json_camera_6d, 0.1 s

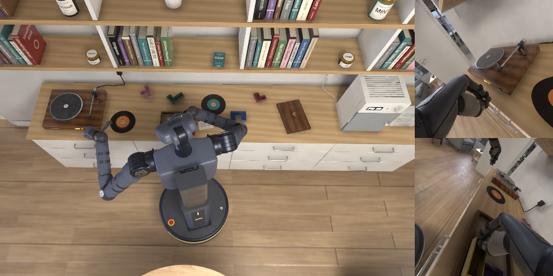R -204 -71 1989, -5 45 89, -99 -13 0, 0, tips 15 40 124, 24 52 126, 6 54 125, -10 42 56, -22 42 51. L -707 -27 1900, -12 21 97, 86 51 -1, 0, tips 15 -45 123, 24 -51 125, 6 -51 124, -10 -43 56, -22 -42 51. Base. Camera 1829, 0 -42 -91
{"right": {"position": [-0.204, -0.071, 1.989], "rotation": [-0.115, 0.883, -0.455, -0.992, -0.126, 0.005], "gripper": 0.000, "thumb": [0.015, 0.040, 0.124], "index": [0.024, 0.052, 0.126], "middle": [0.006, 0.054, 0.125], "ring": [-0.010, 0.042, 0.056], "little": [-0.022, 0.042, 0.051]}, "left": {"position": [-0.707, -0.027, 1.900], "rotation": [0.498, -0.833, 0.240, 0.859, 0.511, -0.008], "gripper": 0.000, "thumb": [0.015, -0.045, 0.123], "index": [0.024, -0.051, 0.125], "middle": [0.006, -0.051, 0.124], "ring": [-0.010, -0.043, 0.056], "little": [-0.022, -0.042, 0.051]}, "base": [0.000, 0.000, 0.000]}

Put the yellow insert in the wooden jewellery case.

{"right": {"position": [-0.203, -0.066, 1.996], "rotation": [-0.114, 0.884, -0.454, -0.992, -0.126, 0.004], "gripper": 0.000, "thumb": [0.018, 0.055, 0.119], "index": [0.022, 0.044, 0.123], "middle": [0.006, 0.048, 0.121], "ring": [-0.010, 0.042, 0.056], "little": [-0.021, 0.041, 0.052]}, "left": {"position": [-0.707, -0.027, 1.900], "rotation": [0.498, -0.833, 0.240, 0.859, 0.511, -0.008], "gripper": 0.000, "thumb": [0.017, -0.058, 0.118], "index": [0.021, -0.044, 0.122], "middle": [0.005, -0.046, 0.121], "ring": [-0.011, -0.043, 0.055], "little": [-0.022, -0.042, 0.051]}, "base": [0.000, 0.000, 0.000]}
